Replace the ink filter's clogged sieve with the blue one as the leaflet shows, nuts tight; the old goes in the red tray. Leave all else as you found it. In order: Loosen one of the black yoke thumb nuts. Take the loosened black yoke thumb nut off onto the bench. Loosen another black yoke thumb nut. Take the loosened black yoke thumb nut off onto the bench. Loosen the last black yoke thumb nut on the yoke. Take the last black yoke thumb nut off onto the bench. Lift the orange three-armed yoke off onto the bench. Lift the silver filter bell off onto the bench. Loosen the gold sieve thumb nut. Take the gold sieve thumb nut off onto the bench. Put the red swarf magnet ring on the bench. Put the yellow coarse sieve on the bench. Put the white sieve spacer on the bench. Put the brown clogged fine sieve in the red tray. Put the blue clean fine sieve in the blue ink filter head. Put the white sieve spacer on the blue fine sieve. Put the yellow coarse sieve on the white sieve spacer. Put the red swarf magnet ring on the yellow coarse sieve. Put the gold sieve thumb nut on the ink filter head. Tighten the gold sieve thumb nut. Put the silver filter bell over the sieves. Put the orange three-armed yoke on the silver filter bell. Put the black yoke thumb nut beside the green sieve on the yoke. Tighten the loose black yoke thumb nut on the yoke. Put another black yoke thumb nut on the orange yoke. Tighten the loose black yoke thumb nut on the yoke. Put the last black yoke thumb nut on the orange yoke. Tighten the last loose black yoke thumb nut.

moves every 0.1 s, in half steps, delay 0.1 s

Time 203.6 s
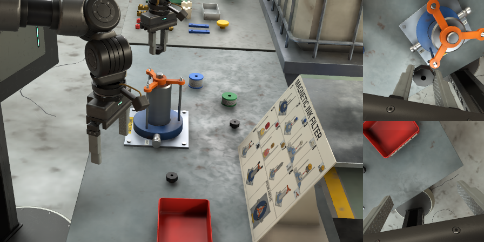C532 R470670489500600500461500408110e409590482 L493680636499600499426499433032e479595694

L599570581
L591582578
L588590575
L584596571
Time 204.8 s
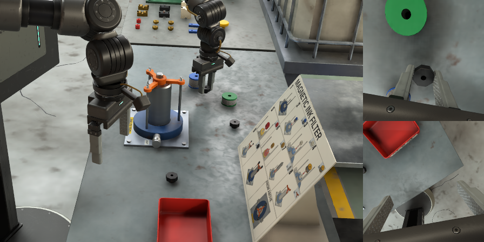C532 R471670490500600500461500408110e409591482 L534733671499600500426499433032e490636704

L498518499
L498504499
hold
hold
L500500500500500500512
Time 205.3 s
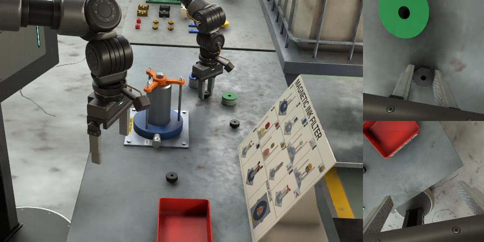C532 R471670490500600500461500408110e409590482 L534737671500600500426499433032e491639704

hold
hold
hold
L498492499
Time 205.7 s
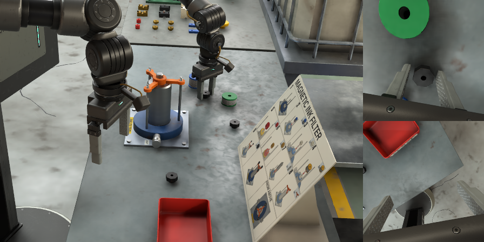C532 R471671490500600500461500408110e409590482 L534737671500600500426500433044e491639704

L498470499
L498440496
L492404488
L481382476500500500510e485438508
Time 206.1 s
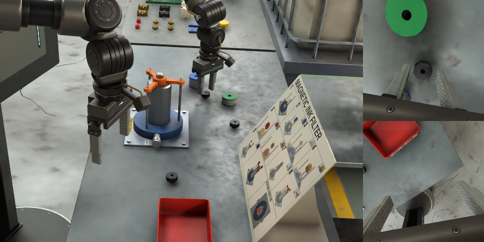C532 R471671490500600500461500408110e409590482 L534730670500600500426499433044e490637705

L469372459e486426498
L458376445e486420488
L449386431e488412474
L443394423e488410465
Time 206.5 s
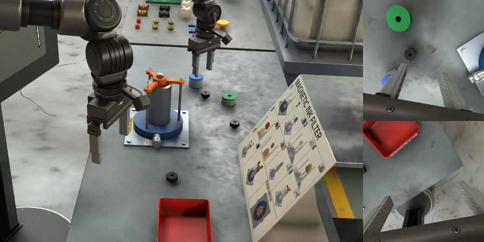C532 R471670490500600500461500408110e409591482 L527706662500600499426500433054e487624706

L438402416e486408456
L433408412e485416450
L429414405e487422446
L426422403e483420437
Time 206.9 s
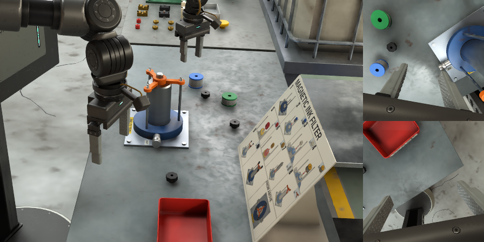C532 R471671490500600500461500408110e409591482 L516688646500600500426500433054e484607698

L422434397e484428430
L422450394e488442426
L424474396
L433506409
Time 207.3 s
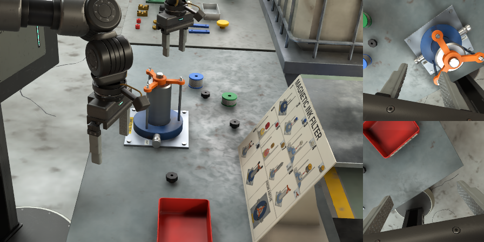C532 R471671490500600500461500408110e409591482 L501676627500600500426500433054e482594686

L453552438
L475584468
L489588488
L497570497
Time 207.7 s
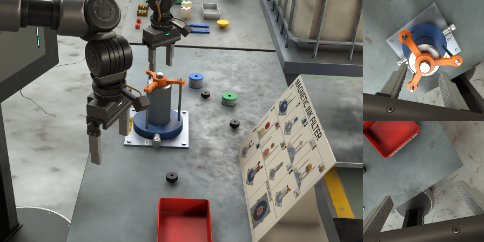C532 R471671489500600500461500408110e409591482 L494686616500600500426500433054e486596675

L498538499
hold
hold
hold
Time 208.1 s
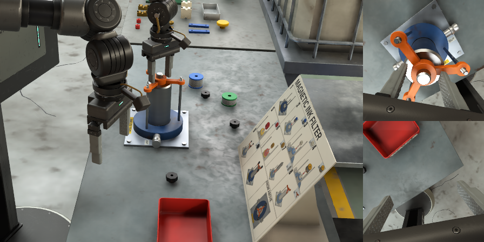C532 R471670490500600500461500408110e409591482 L493693616499600500426500433054e490601674

L502500501500500500460
L502500501500500500460
L500500500500500500460
L498500499500500500460
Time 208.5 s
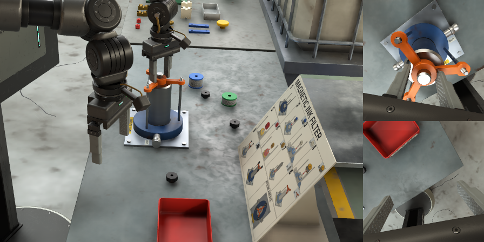C532 R471671490500600500461500408110e409591482 L493693616499600500426499433041e490601674

L500498500500500500490
L500480500500500500490
L500452500500500500490
L497414497501506498500
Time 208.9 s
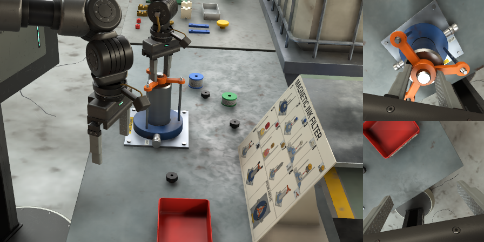C532 R471671490500600500461500408110e409591482 L494691616499600500426499433040e489601674

L495388493501514498500
L486386461500528500500
L474404421500542500500
L460446385500552500500e476454394
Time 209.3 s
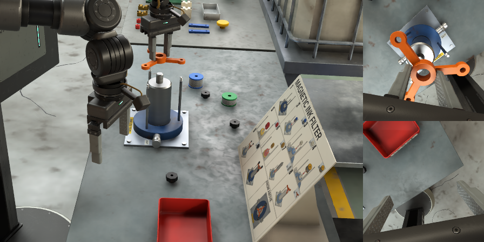C532 R471670490500600500461500408110e409591482 L492672612500600500418499442040e483591674

L453488366500556500500e483474374
L452532364500556500500e497502367
L456564374500556500500e506526369
L462592392497556500500e512546380
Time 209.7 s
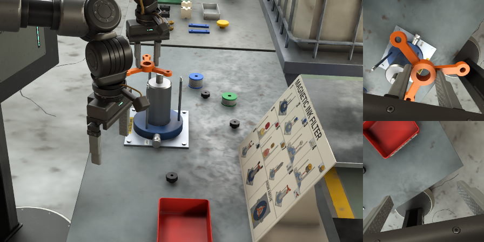C532 R471671489500600500461500408110e409591482 L484671587500600501403500476040e480585651

L469612409497554500500e516562391
L474630427497556500500e518574401
L479638442500556500500e518584410
L484646457500556500500e518590422
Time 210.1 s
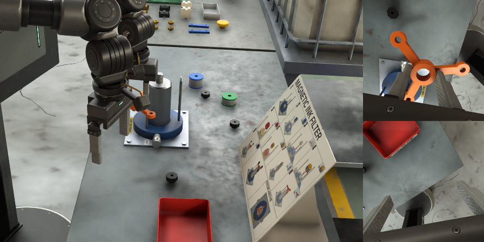C532 R471670490500600500461500408110e409590482 L478693570500600501401500513040e482596629

L488648468498554499500e515596431
L493644481498554499500e515594444
L495638490498556499500e511594451
L498614496500544500500e508578464
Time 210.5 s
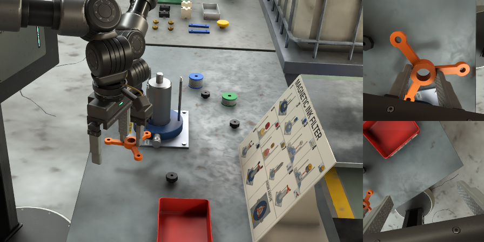C532 R471670490500600500461500408110e409591482 L476721564500600501412500547040e485614615

L500582500500526500500e506558478
L502544501498510499500e504532490
L500518503498504499500e501514496
Le500502500
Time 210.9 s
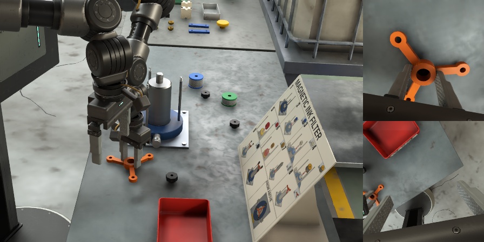C532 R471671489500600500461500408110e409590482 L476735563500600500421500561040e486626610

hold
hold
L500500500500500500514
hold
hold
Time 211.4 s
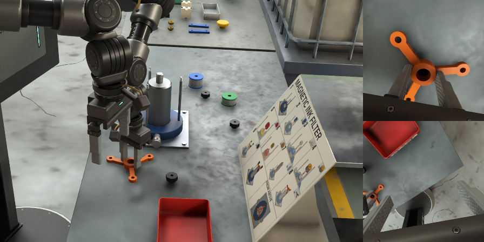C532 R471671490500600500461500408110e409591482 L476735564500600500421500562040e486626610

hold
L500494500
L500472500500504500500
L502442504500512500486
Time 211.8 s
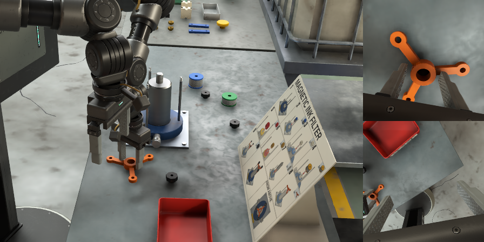C532 R471671490500600500461500408110e409591482 L475735564500600500421500562054e486626610

L504408511500530500500e489420528
L507384522500546500500e484398542
L512372535500554500500e481388558
L516374549502556501500e480394571
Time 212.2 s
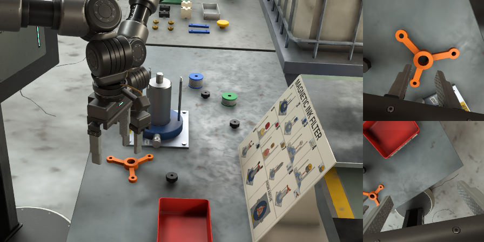C532 R471671489500600500461500408110e409591482 L476720565500600500433500574040e485613615

L520380563502556501500e481402585
L525386572502556501500e478408595
L528392583500556500500
L531400591500556500500
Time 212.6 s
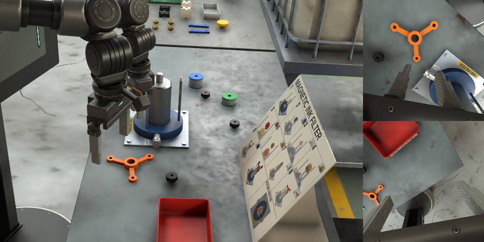C532 R471671490500600500461500408110e409591482 L480696576500600500465500594040e481593630

L535408600502558501500
L538420605502556501500e482460617
L540436612502556501500e489480621
L539460614502556501500e504506620
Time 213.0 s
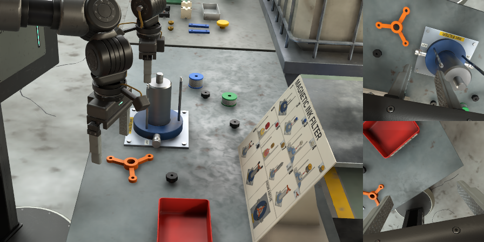C532 R471670490500600500461500408110e409591482 L486678594500600500502500600040e476581652

L535496603503556500500e514522600
L528538580503552500500e531544570
L517582547503538500500e549562532
L507604519502524501500e554570505
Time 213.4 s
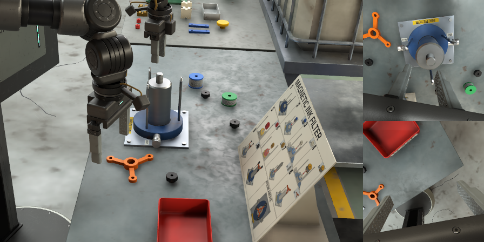C532 R471670490500600500461500408110e409591482 L492676614500600500538500593040e478585672

L503596503e543558487
L500570500e529540485
L498536499
L497512500
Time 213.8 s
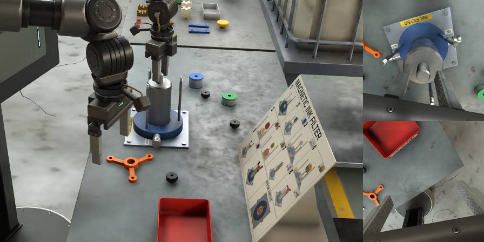C532 R471671489500600500461500408110e409591482 L494693616499600500547500588040e487596671

hold
hold
L500500500498500499460
hold
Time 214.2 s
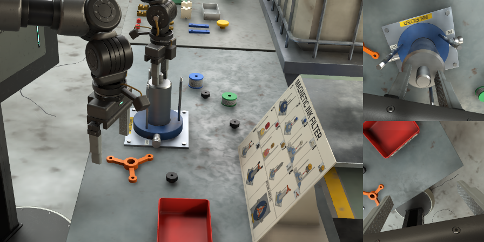C532 R471671490500600500461500408110e409591482 L493695616500600500547500588040e488597671

hold
L500498500
hold
L500482500
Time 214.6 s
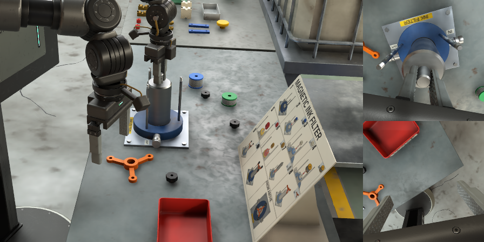C532 R471671490500600500461500408110e409591482 L493695616500600500547500588022e488597671

L500456500
L500416500
L498380499
L497354497e437426517
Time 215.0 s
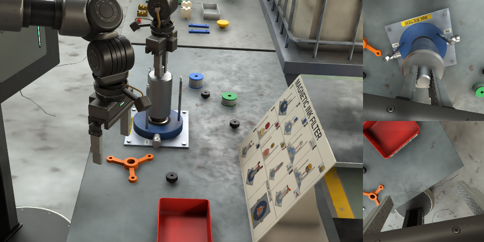C532 R471671490500600500461500408110e409591482 L494686616499600500547500588022e485593673

L497348497e431424512
L501348498500502497500e429426505
L503354500500506497500e429432496
L523366507498522499500e434440484
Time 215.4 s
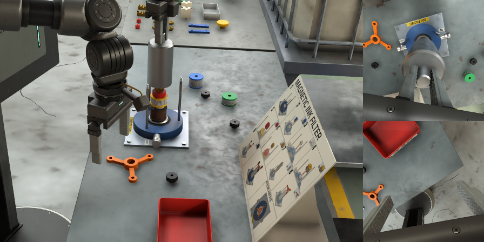C532 R471670490500600500461500408110e409590482 L494659616500600500548500588022e473580675

L551382518498540499500e442448473
L587420531498552499500e466468462
L612464540500556497500e496490456
L620518542500558497500e526514464
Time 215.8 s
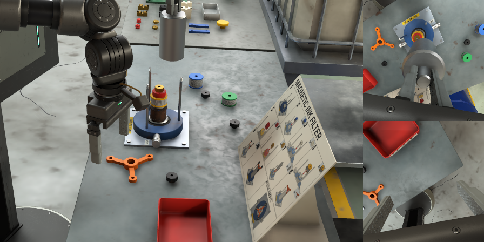C532 R471670490500600500461500408110e409590482 L504640620499600500569501572022e463570671

L613558541501558498500e553540482
L592592535501558498500e568558501
L571610528500558500500e575574515
L551622521500558500500e574584525
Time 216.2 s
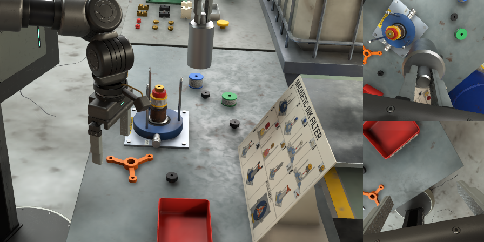C532 R471671490500600500461500408110e409590482 L525652627500600500591500541022e471577667

L538630515500558500500e571588525
L528634511500558500500e565590526
L517634507500558503500e561594522
L509630505500558503500e555596519
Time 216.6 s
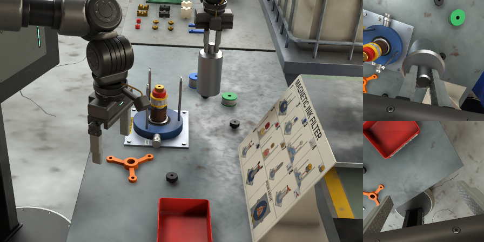C532 R471671490500600500461500408110e409591482 L533678630501600500600499503022e485593672

L503622503500558500500e545590516
L500594500500544500500e532576512
L497566500500526500500e522554506
L497532497
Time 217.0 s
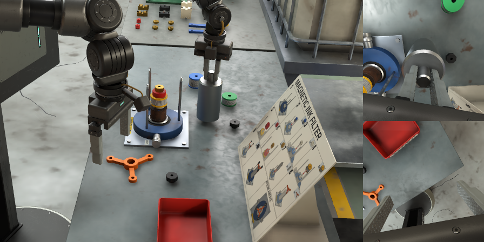C532 R471671490500600500461500408110e409591482 L534701631500600500595500470022e494610675

hold
L496496499
L497494500
hold
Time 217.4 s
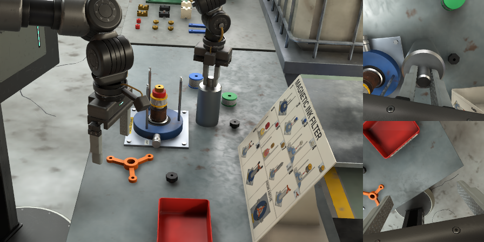C532 R471671490500600500461500408110e409591482 L534704631500600500595500469022e495614675

L500500500500502500518
hold
L497500500
hold
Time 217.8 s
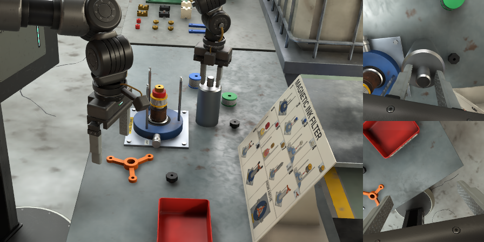C532 R471670490500600500461500408110e409590482 L534704631500600500595500468040e495614675

L499494502
L500472500
L498442499500504500500
L493408496500518500500
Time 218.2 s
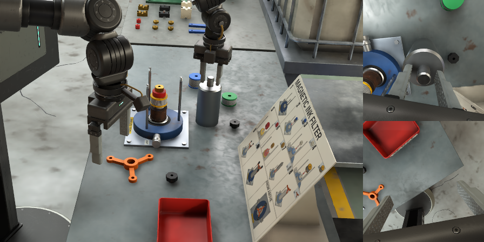C532 R471671490500600500461500408110e409591482 L534701631500600500595500468040e495613676

L478388491500540500500
L446388482500566500500
L414406470502584501500
L390432462502594501500
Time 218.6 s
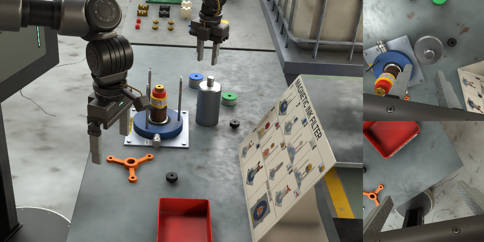C532 R471671490500600500461500408110e409591482 L527681628501600499580499440040e489602676

L378456457502596501500e463446505
L372484454502596501500e472460502
L378512457500594503500e485478492
L403550465500592503500e506506487
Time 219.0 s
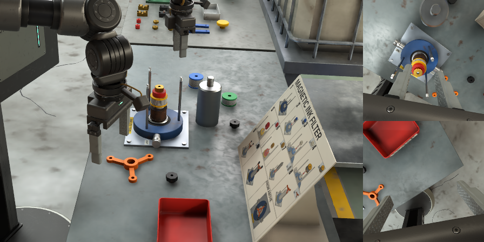C532 R471670490500600500461500408110e409590482 L504674620501600500530500405040e482591677

L438582477500578503500e524528481
L470612489500548503500e541554478
L490622496499520502500e547566480
L497606500499504502500
